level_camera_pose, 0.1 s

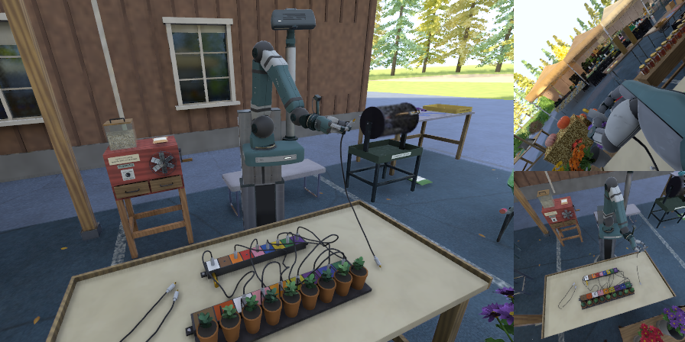R 328 194 875, 94 10 -32, -33 9 -94, 1, tips 18 35 105, 19 57 108, 7 46 62. Base. Camera 712, -2 37 93, 100 5 0
R582549469594510468467509406001t500500500i500500500m500500500 B500500500

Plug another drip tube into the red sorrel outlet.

R582538468594510469468509406000t502515492i504485490m500500499
